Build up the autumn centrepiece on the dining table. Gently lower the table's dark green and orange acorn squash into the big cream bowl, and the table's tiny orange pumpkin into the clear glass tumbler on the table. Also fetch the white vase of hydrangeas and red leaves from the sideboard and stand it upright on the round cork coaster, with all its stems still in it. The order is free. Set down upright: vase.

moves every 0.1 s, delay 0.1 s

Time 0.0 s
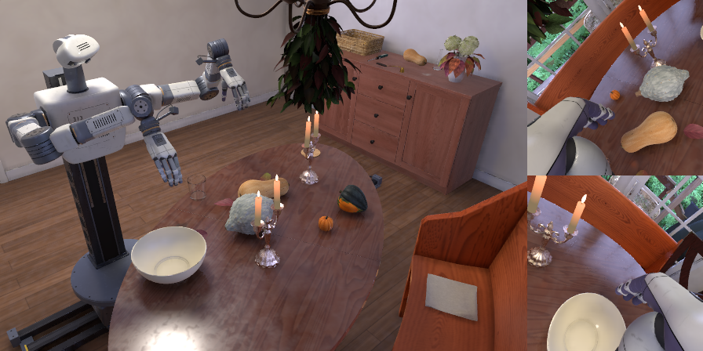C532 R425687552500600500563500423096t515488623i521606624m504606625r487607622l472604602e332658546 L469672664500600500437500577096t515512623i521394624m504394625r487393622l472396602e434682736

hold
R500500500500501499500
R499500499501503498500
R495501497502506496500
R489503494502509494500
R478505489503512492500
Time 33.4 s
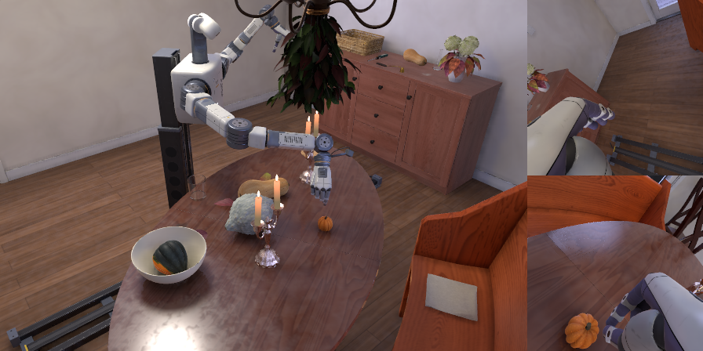C532 R558738592503600499496499400000t515541624i517552625m507545564r490542558l479541552e471683616 L530672852500600500401500515096t515512623i521394624m504394625r487393622l472396602e456682882

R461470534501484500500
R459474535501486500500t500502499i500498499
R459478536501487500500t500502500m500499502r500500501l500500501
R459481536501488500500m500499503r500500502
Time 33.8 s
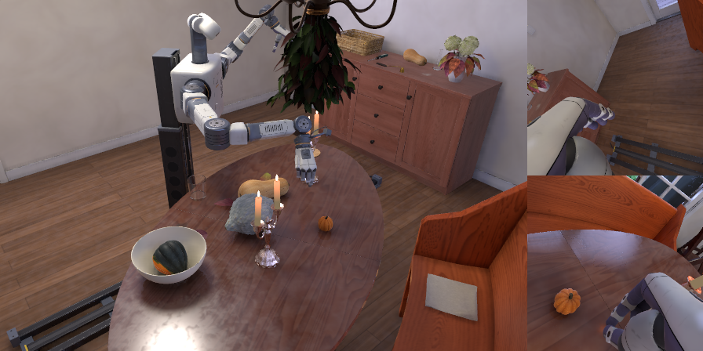C532 R542726605504600499516499401000t515541623i517553625m507545564r490542558l478541552e453679607 L530672852500600500401500515096t515512623i521394624m504394625r487393622l472396602e456682882

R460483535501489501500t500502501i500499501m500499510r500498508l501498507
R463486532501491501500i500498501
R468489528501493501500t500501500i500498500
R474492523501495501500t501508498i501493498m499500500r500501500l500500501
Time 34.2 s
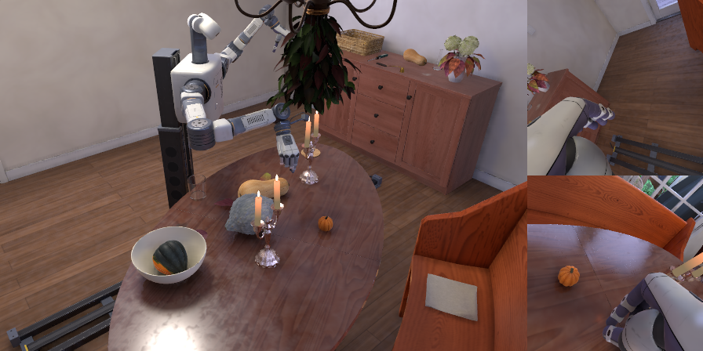C532 R527720619504600500530499405000t515541625i516554626m507543574r490540565l479539559e442677604 L530672852500600500401500515096t515512623i521394624m504394625r487393622l472396602e456682882

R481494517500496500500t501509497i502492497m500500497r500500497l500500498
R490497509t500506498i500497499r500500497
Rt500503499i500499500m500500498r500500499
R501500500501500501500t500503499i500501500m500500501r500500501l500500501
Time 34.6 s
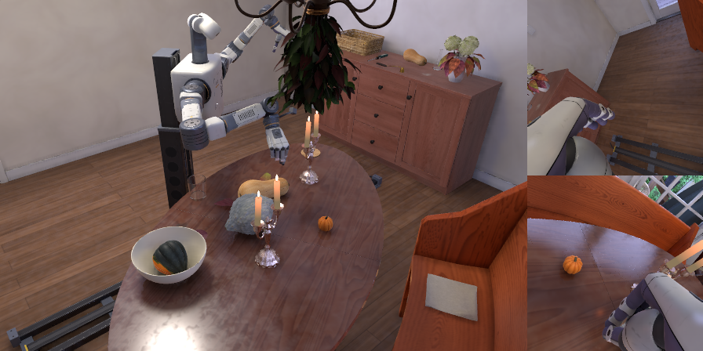C532 R520717624504600500535498406000t515540625i517550625m507544572r490540563l479539557e439677603 L530672852500600500401500515096t515512623i521394624m504394625r487393622l472396602e456682882

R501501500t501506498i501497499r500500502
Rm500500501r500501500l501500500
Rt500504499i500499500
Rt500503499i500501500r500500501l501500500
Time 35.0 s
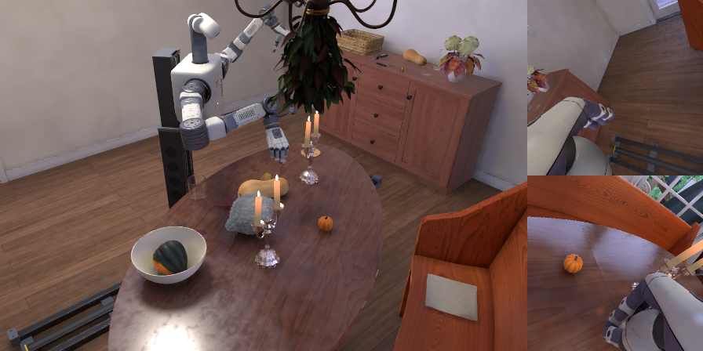C532 R520718624504600501535499406000t514540625i517551625m506544573r490541564l479539558e439677603 L530672852500600500401500515096t515512623i521394624m504394625r487393622l472396602e456682882

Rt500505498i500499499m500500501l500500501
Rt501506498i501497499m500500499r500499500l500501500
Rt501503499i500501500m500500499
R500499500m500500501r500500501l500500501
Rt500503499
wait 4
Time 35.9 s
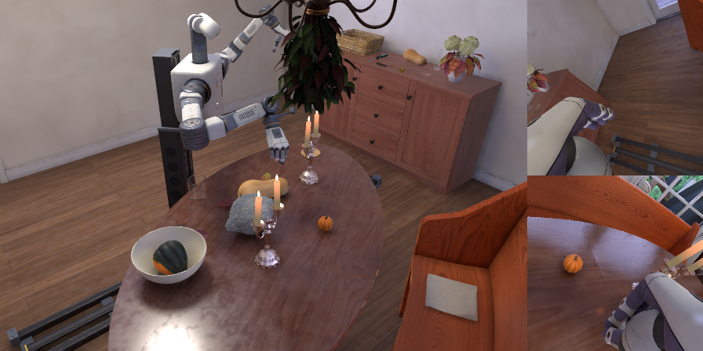C532 R520717624504600501535499406000t514539625i517550625m506543574r490540566l479539559e439677603 L530672852500600500401500515096t515512623i521394624m504394625r487393622l472396602e456682882

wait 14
R506502495500501500500t500503499i500502500
R513505489500503500500t500499499i499506501
R523509480500505500500t500493499i498512501
R531512474500507500500t500489500i498516501m500500501
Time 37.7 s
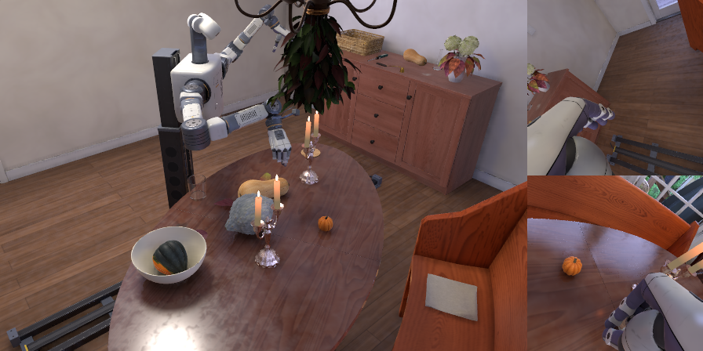C532 R525719620504600501531499405000t514537624i517554626m506543574r490540566l479539559e442678604 L530672852500600500401500515096t515512623i521394624m504394625r487393622l472396602e456682882

R538515468500509500500i499512499
R541517465500511500500t500495500i499506499
R542520463499512500500
R542522464499513500500t501500500
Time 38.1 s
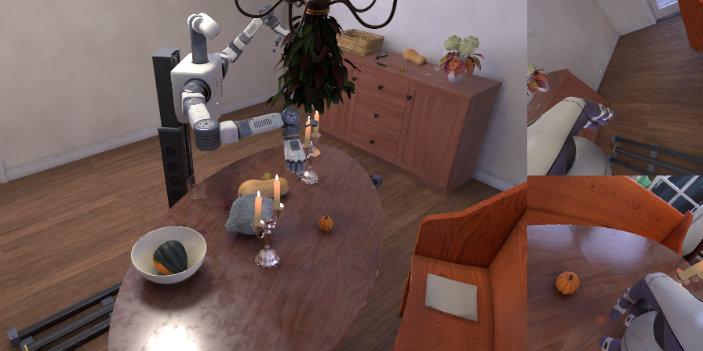C532 R540726607503600501518500402012t514528624i515565625m506544575r490540566l479539559e454680607 L530672852500600500401500515096t515512623i521394624m504394625r487393622l472396602e456682882

R541525465499514499500
R540528466499515499500
R536532469499517500500t500501500
R532534473500518500500
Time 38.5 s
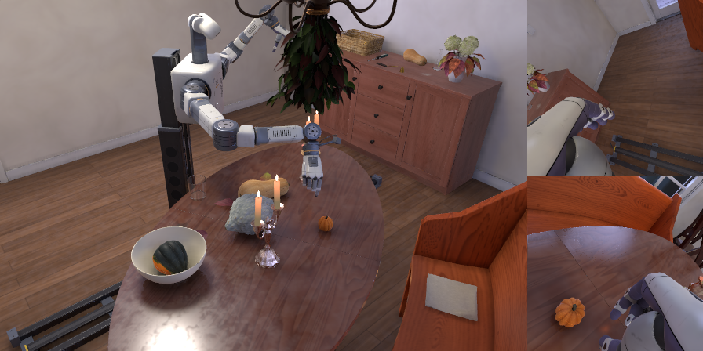C532 R556737593502600500497500400011t515528624i515566625m506544575r490540566l479539559e472684616 L530672852500600500401500515096t515512623i521394624m504394625r487393622l472396602e456682882

R524534480500517500500
R516531486499515499500
R509526492499512499500
R504522496499508500500
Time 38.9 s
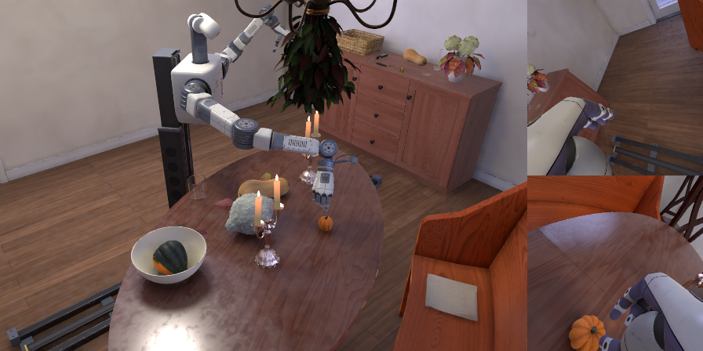C532 R563749587502600500477500403011t515529624i515566625m506544575r490540566l479539559e486690630 L530672852500600500401500515096t515512623i521394624m504394625r487393622l472396602e456682882

R502517499499504500500
R501513500
R500510500
R500509500
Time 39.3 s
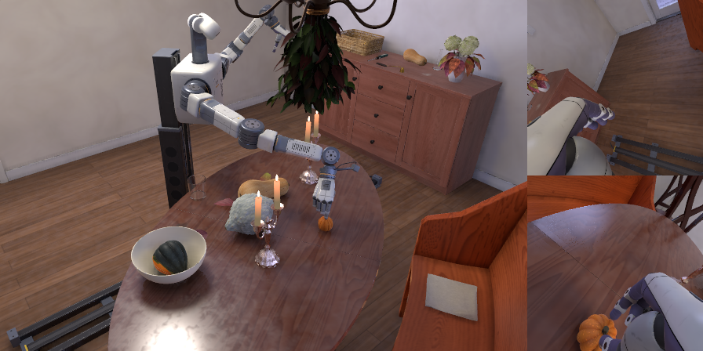C532 R563755586502600499473499404011t515529624i515566625m506544575r490540566l479539559e489692634 L530672852500600500401500515096t515512623i521394624m504394625r487393622l472396602e456682882

R500506500
hold
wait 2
Rt500505500i500497500
hold
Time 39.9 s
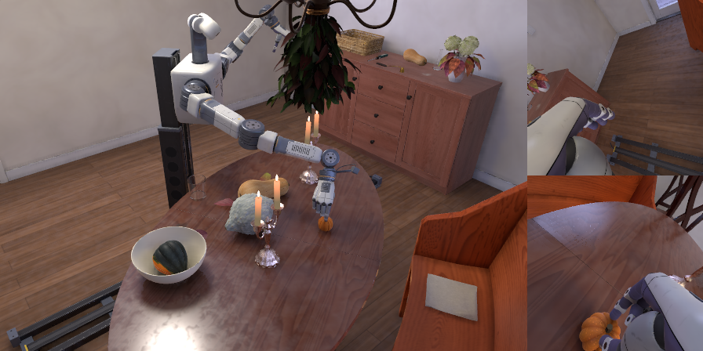C532 R563756587502600499473499404011t515529624i515565625m506544575r490540566l479539559e490693635 L530672852500600500401500515096t515512623i521394624m504394625r487393622l472396602e456682882

Rt500505500i500496500
Rt500504500i500496500
Rt500504500
Rt500504500i501496500
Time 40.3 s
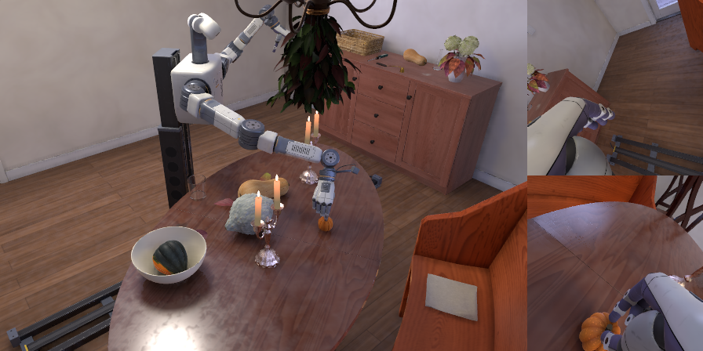C532 R563756587502600499473499404002t515535624i515561626m506544575r490540566l479539559e490693635 L530672852500600500401500515096t515512623i521394624m504394625r487393622l472396602e456682882

Rt500505500i501496500
Rt500503500i501496500
Rt500503499i500498499m500500499
Rt501507497i501493497m500500497r500500498l500500498
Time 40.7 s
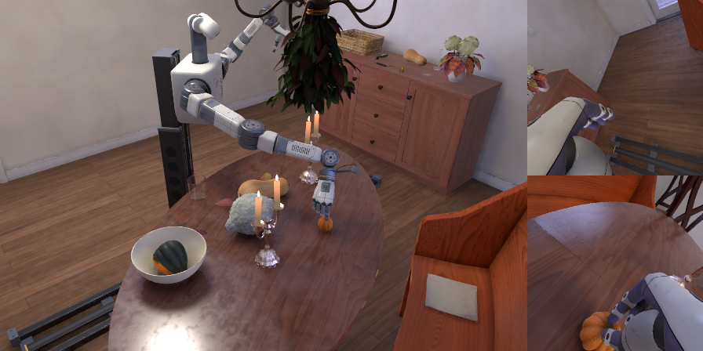C532 R563756587502600499473499404000t515537625i516558626m506544574r490540566l479539559e490693635 L530672852500600500401500515096t515512623i521394624m504394625r487393622l472396602e456682882

Rt501508497r500500497l501500497
Ri501492498m500500497r500500497
Rm500500497r500500497l501501498
Rm500500497r500500497l500500498
Rt501508498m500500497l500500498
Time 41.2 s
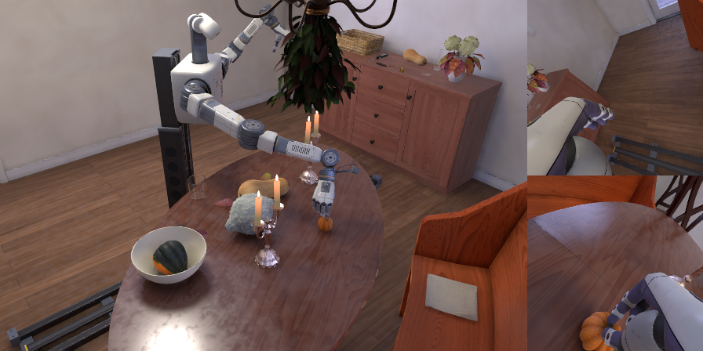C532 R563756587502600499473499404000t515538624i516557626m506544570r490540562l479540556e490693635 L530672852500600500401500515096t515512623i521394624m504394625r487393622l472396602e456682882

Rm500500497r500501497l500500498
hold
Rm500500497l500501498
hold
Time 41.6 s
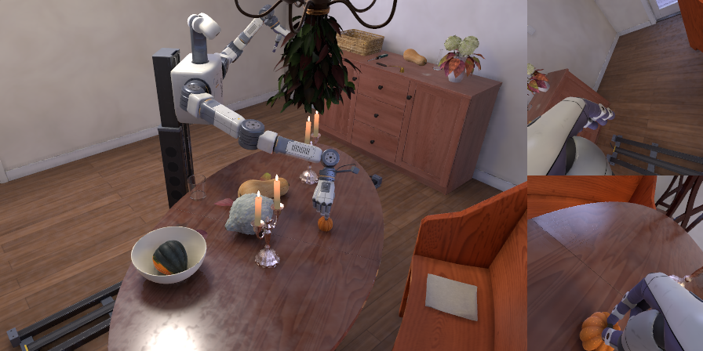C532 R563756587502600499473499404000t515538625i516557626m507544566r490541558l479540553e490693635 L530672852500600500401500515096t515512623i521394624m504394625r487393622l472396602e456682882

Rm500501498r500501499l500501499
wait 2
R500499500
R500497500
R500495499
R500493500
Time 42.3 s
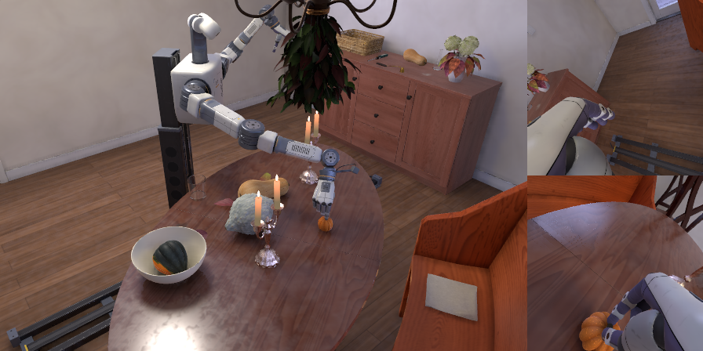C532 R563756586502600499473499404000t515538625i516557626m507545564r490542558l478541552e489693634 L530672852500600500401500515096t515512623i521394624m504394625r487393622l472396602e456682882

R500491500
R501491501
R500492500
R500494500
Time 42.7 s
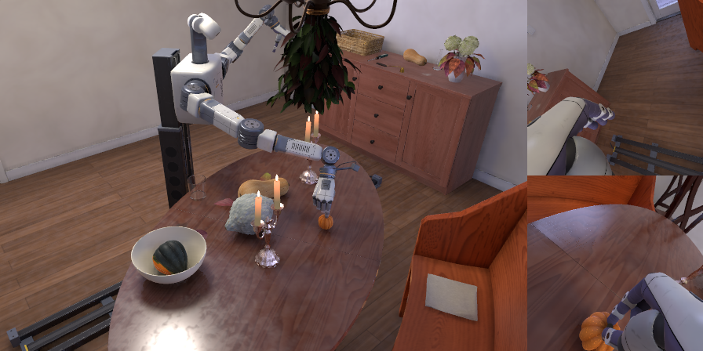C532 R563753586502600499473499404000t515538625i516557626m507545564r490542558l478541552e489691633 L530672852500600500401500515096t515512623i521394624m504394625r487393622l472396602e456682882

R500496500
hold
hold
hold
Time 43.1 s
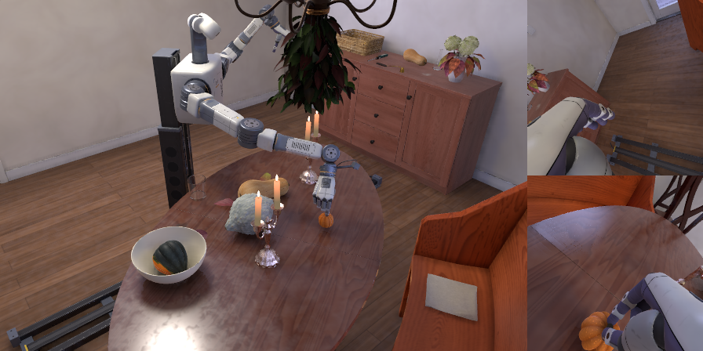C532 R563751586502600499473499404000t515538625i516557626m507545564r490542558l478541552e489691633 L530672852500600500401500515096t515512623i521394624m504394625r487393622l472396602e456682882

hold
R500496500500499500500
R499491500500496500500
R498484501500493500500
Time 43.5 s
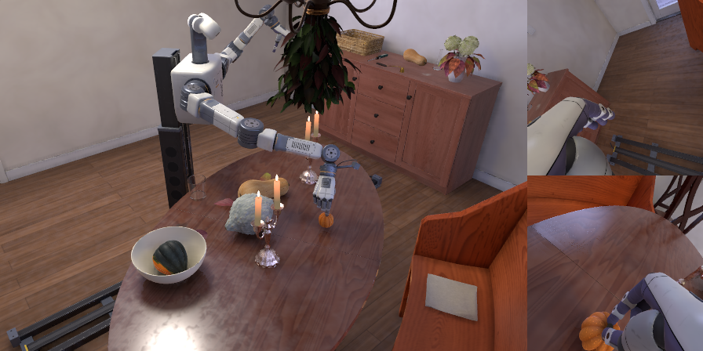C532 R564751587502600499474499403000t515538625i516557626m507545564r490542558l478541552e488690632 L530672852500600500401500515096t515512623i521394624m504394625r487393622l472396602e456682882

R495480504500491500500
R491474509500489500500
R485471513500486500500
R478469519501485499500
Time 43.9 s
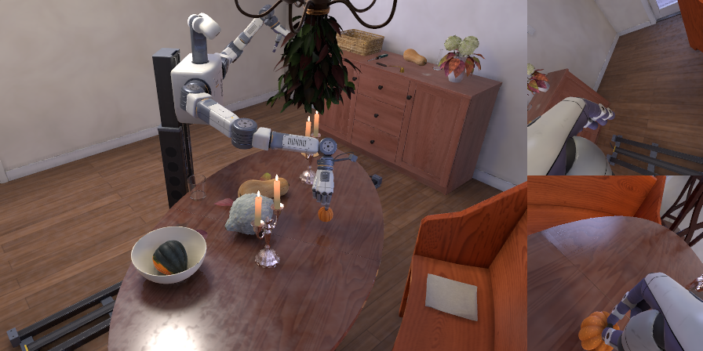C532 R561742589502600499488499401000t515538625i516557626m507545564r490542558l478541552e478686621 L530672852500600500401500515096t515512623i521394624m504394625r487393622l472396602e456682882

R473470523501485500500
R469472527501486500500
R468476528501487500500
R467479530501488500500
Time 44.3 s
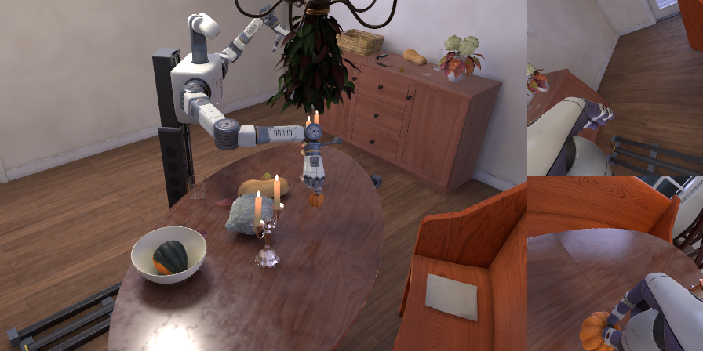C532 R550731598503600499507499400000t515538625i516557626m507545564r490542558l478541552e462681611 L530672852500600500401500515096t515512623i521394624m504394625r487393622l472396602e456682882

R467481530500489500500
R466482531500490500500
R466485530501491500500
R466487529501492501500
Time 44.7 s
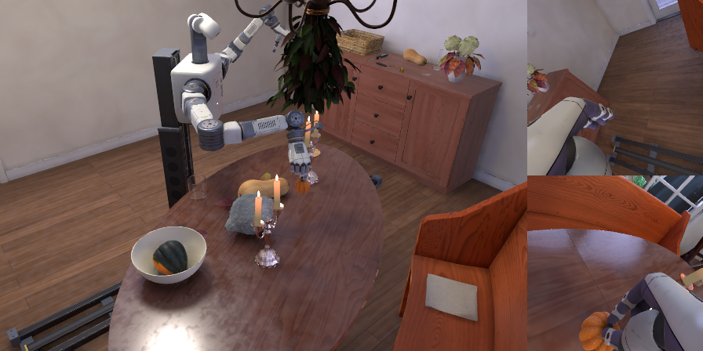C532 R537723610504600499522498402000t515538625i516557626m507545564r490542558l478541552e449679606 L530672852500600500401500515096t515512623i521394624m504394625r487393622l472396602e456682882

R468488528501492501500
R472489525501493501500
R476491522501495500500
R481494518500496500500
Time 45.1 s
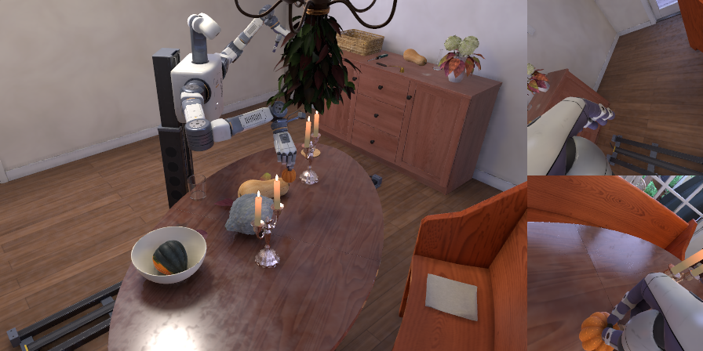C532 R525719620504600500532499405000t515538625i516557626m507545564r490542558l478541552e441678604 L530672852500600500401500515096t515512623i521394624m504394625r487393622l472396602e456682882

R484495514500497500500
R489496510500497501500
R493497506
R497499503
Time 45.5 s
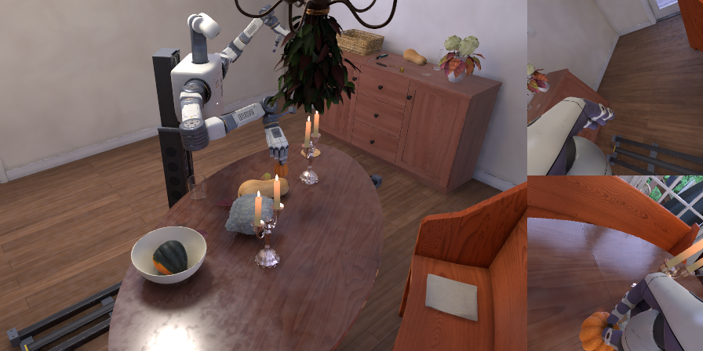C532 R519717626504600500536499407000t515538625i516557626m507545564r490542558l478541552e439677603 L530672852500600500401500515096t515512623i521394624m504394625r487393622l472396602e456682882

hold
hold
hold
B501502495
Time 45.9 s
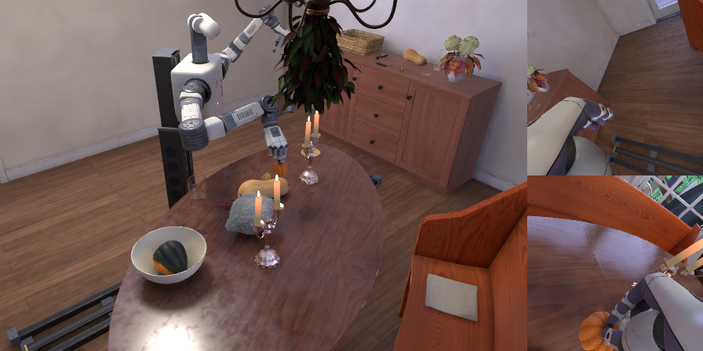C532 R518717626503600500536499407000t515538625i516557626m507545564r490542558l478541552e439677603 L530672852500600500401500515096t515512623i521394624m504394625r487393622l472396602e456682882

B504505486
B508508476
B511512466
B513516457
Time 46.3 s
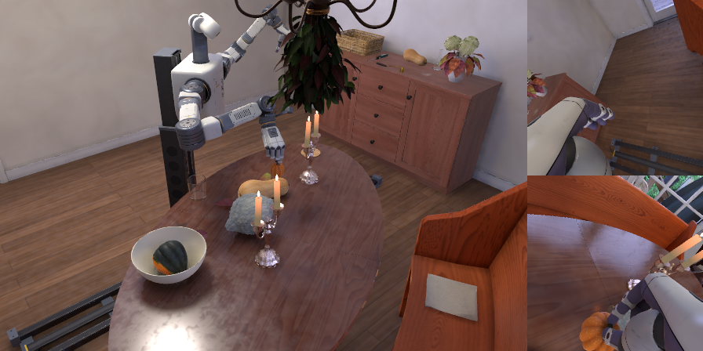C532 R515717623503600500531499405000t515538625i516557626m507545564r490542558l478541552e432677605 L538672848500600500402500520096t515512623i521394624m504394625r487393622l472396602e468682882

B515519448
B517523441
B518527434
B518530429
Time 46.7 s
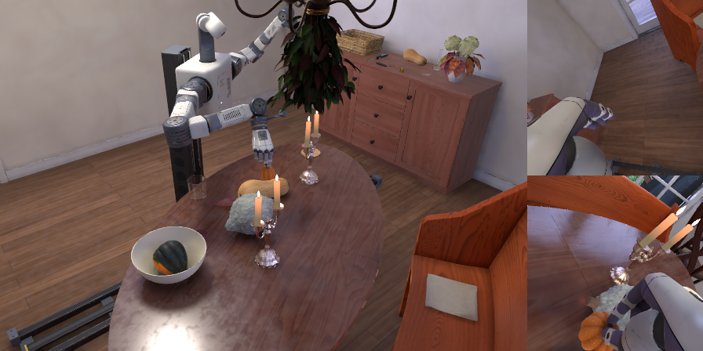C532 R502717616504600500515499401000t515538625i516557626m507545564r490542558l478541552e416677613 L561672835500600500407500536096t515512623i521394624m504394625r487393622l472396602e500682879

B518533425
B517536422
B515538420
R500499501 B513539419
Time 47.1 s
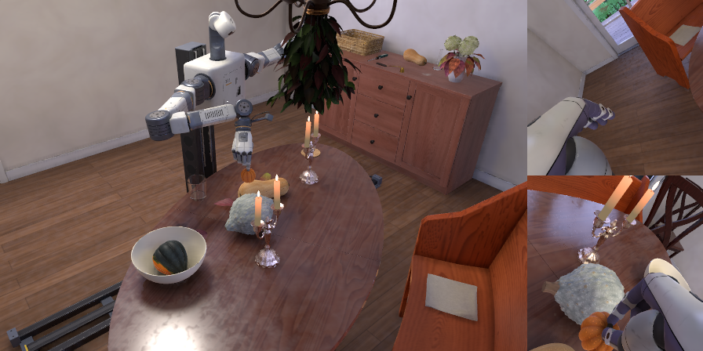C532 R481717613503600499492499400000t515538625i516557626m507545564r490542558l478541552e397677630 L589672812500600500417500556096t515512623i521394624m504394625r487393622l472396602e540682870

B510539420
B507538423
B505536426
R499500500 B503534431
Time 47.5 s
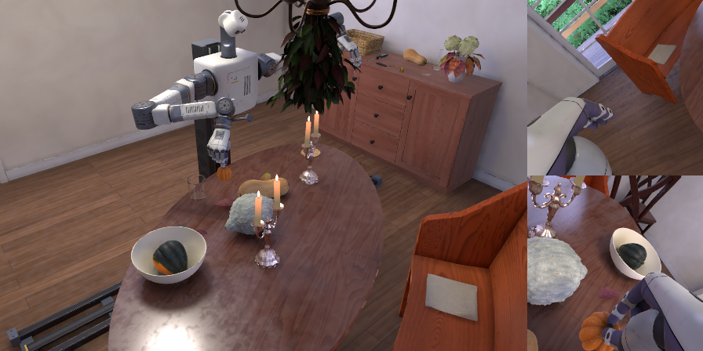C532 R457717619503600498469499405000t515538625i516557626m507545564r490542558l478541552e379677655 L610672787500600500433500574096t515512623i521394624m504394625r487393622l472396602e575682855

B500531436
B499527444
B499523452
B497519460
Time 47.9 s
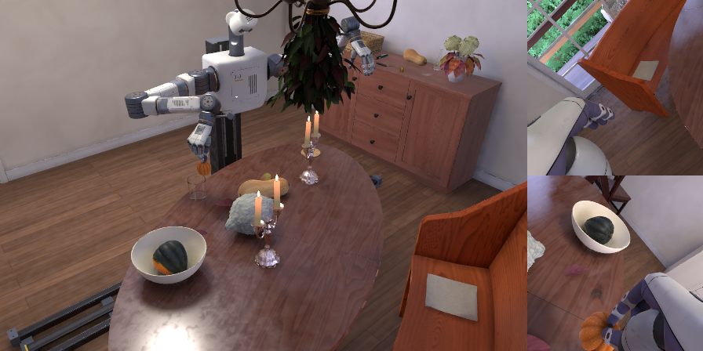C532 R438717630503600498452499412000t515538625i516557626m507545564r490542558l478541552e368677678 L619672766500600500448500585096t515512623i521394624m504394625r487393622l472396602e596682841

B497514468
B499509478
B499505489
hold
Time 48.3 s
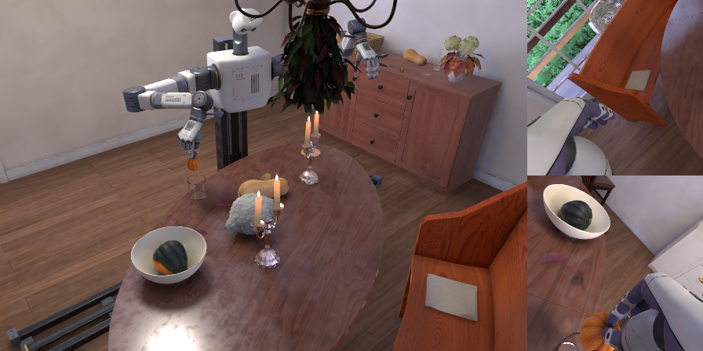C532 R429717636502600497444499417000t515538625i516557626m507545564r490542558l478541552e364677689 L621672756500600500456500590096t515512623i521394624m504394625r487393622l472396602e603682834

hold
hold
hold
hold
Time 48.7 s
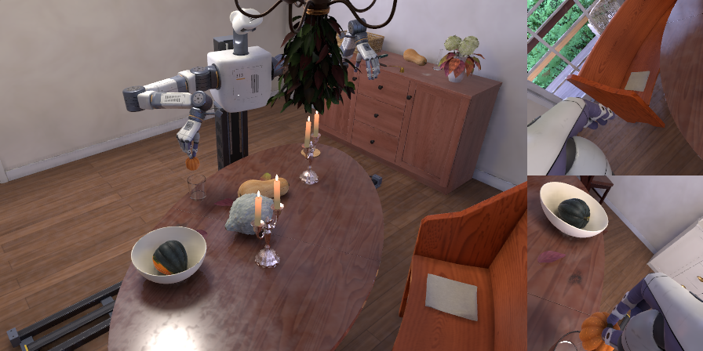C532 R429717636502600497444499417000t515538625i516557626m507545564r490542558l478541552e365677688 L621672756500600500456500590096t515512623i521394624m504394625r487393622l472396602e603682834

R501504502
R501510505
R502518508
R503522509
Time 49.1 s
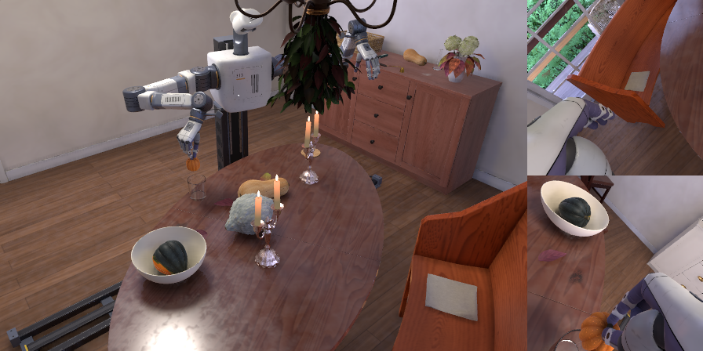C532 R429720637502600497444499417000t515538625i516557626m507545564r490542558l478541552e364678689 L621672756500600500456500590096t515512623i521394624m504394625r487393622l472396602e603682834

R503525509
R502525507
R501524504
R501523502
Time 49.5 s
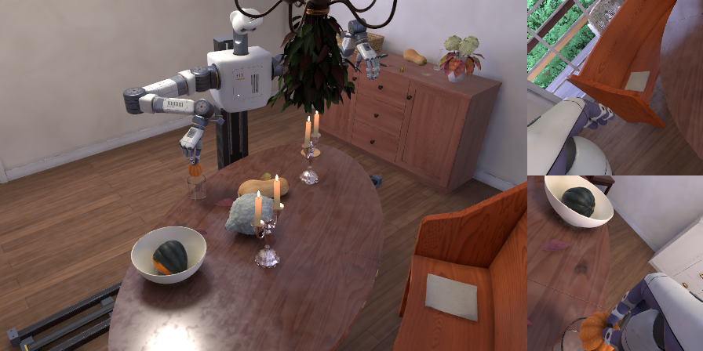C532 R430730641502600498444499417000t515538625i516557626m507545564r490542558l478541552e364681689 L621672756500600500456500590096t515512623i521394624m504394625r487393622l472396602e603682834

R500523501
R500523500
R500523500
R500523500
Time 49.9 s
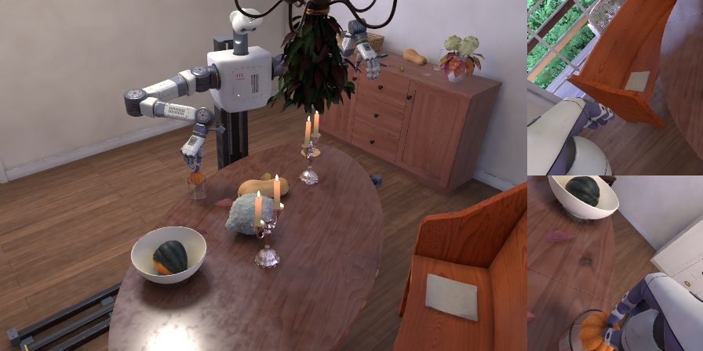C532 R431739641502600498444499417000t515538625i516557626m507545564r490542558l478541552e365683689 L621672756500600500456500590096t515512623i521394624m504394625r487393622l472396602e603682834

R500523500
R500521500
R500517500
R500512500
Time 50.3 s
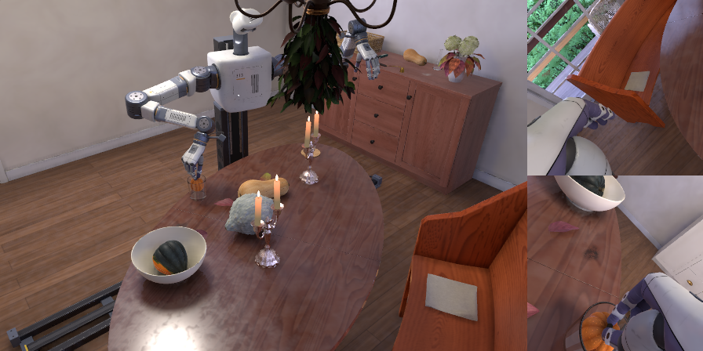C532 R431748641502600498444499417000t515538625i516557626m507545564r490542558l478541552e365685688 L621672756500600500456500590096t515512623i521394624m504394625r487393622l472396602e603682834

R500509500
R500508500
R500507500
R500506500
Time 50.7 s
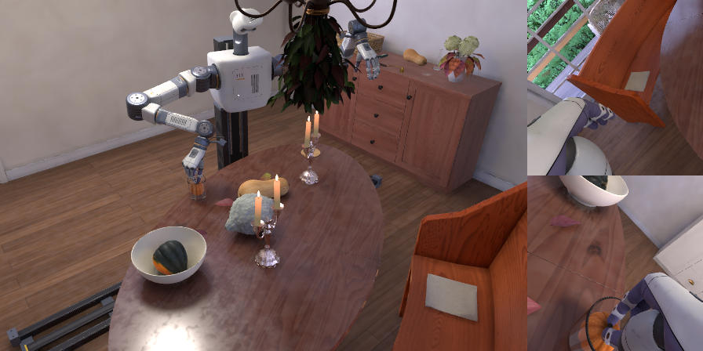C532 R430752641502600498444499417000t515538625i516557626m507545564r490542558l478541552e366686688 L621672756500600500456500590096t515512623i521394624m504394625r487393622l472396602e603682834

R500504501
hold
hold
hold
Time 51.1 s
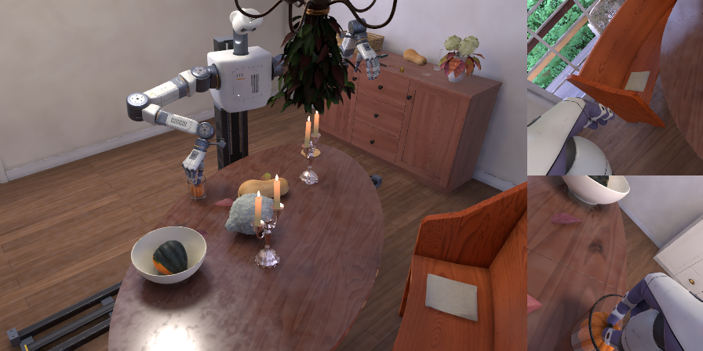C532 R430753641502600497444499417000t515538625i516557626m507545564r490542558l478541552e366687688 L621672756500600500456500590096t515512623i521394624m504394625r487393622l472396602e603682834

Rt502506498i501495498
Rt500502499i500498499
Rt500499500i500501500
Rt500497500i500503500
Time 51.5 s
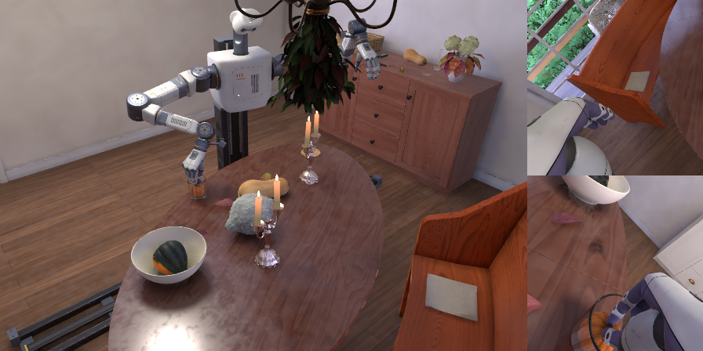C532 R430753641502600498444499417000t515537625i516558626m507545564r490542558l478541552e366687688 L621672756500600500456500590096t515512623i521394624m504394625r487393622l472396602e603682834

Rt500495500i500505500
Rt500492500i499507500m500500502r500500502l501498502
Rt500494500i499504500m500497505l501498503
Rt500497500m500499504r500499506l500499505
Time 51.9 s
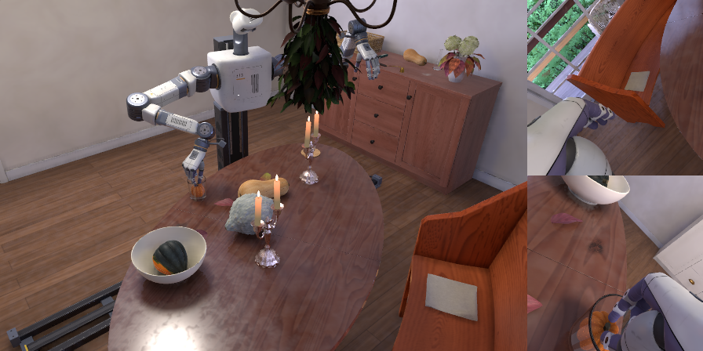C532 R430753641502600497444499417009t515531625i516564626m507545566r490542559l479540553e366687688 L621672756500600500456500590096t515512623i521394624m504394625r487393622l472396602e603682834

Rl500500504
Rm500500502r500499505l500500503
Rm500500502r500500502
Rm500500502r500500502l500500502
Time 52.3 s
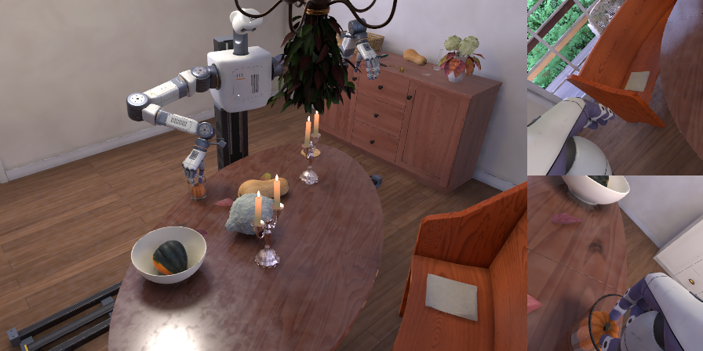C532 R430753641502600497444499417010t515529625i515565626m507543569r490540565l479539558e366687688 L621672756500600500456500590096t515512623i521394624m504394625r487393622l472396602e603682834

R500499500m500500502
R500493500m500500502
R500486500m500500502
R500480500m499500502
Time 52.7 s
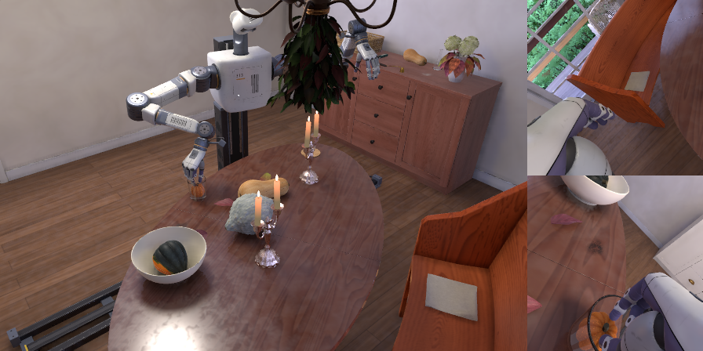C532 R430750641502600498444499417010t515529625i515564626m507543572r490541566l478539560e366686688 L621672756500600500456500590096t515512623i521394624m504394625r487393622l472396602e603682834

R500477499m499500502
R500475500
R500474500501500498500m500501501
R500471502505500495500
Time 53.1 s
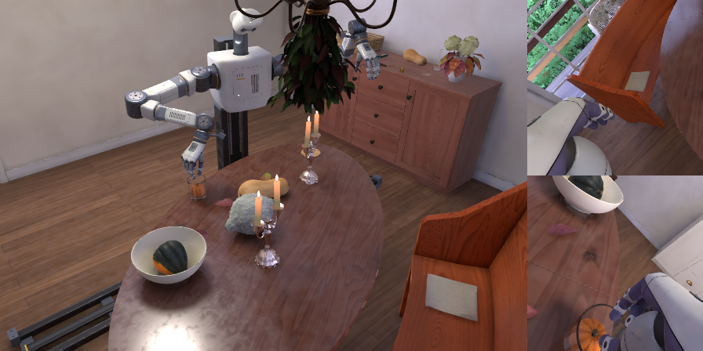C532 R431741641503600498444500417010t515529625i515565626m506543574r490541566l478539560e364683689 L621672756500600500456500590096t515512623i521394624m504394625r487393622l472396602e603682834

R500467506508499491500
R500462515510499488500
R501460525512499486500
R503462535513499485500
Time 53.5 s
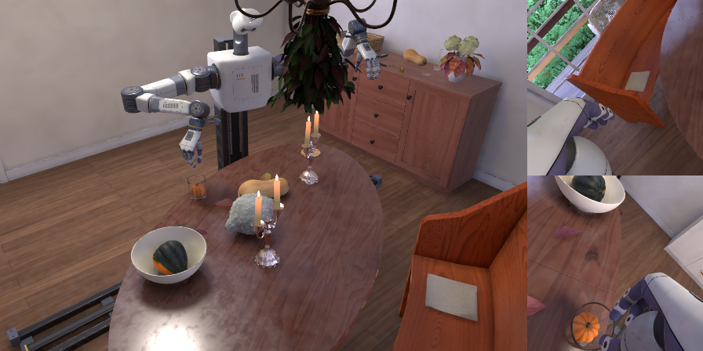C532 R431726647518598511447519418010t515529625i515564626m506544574r490541566l478539560e359679695 L621672756500600500456500590096t515512623i521394624m504394625r487393622l472396602e603682834

R505467543512499485500
R507474547511499487500
R507481547510499489500
R506486542508500491500
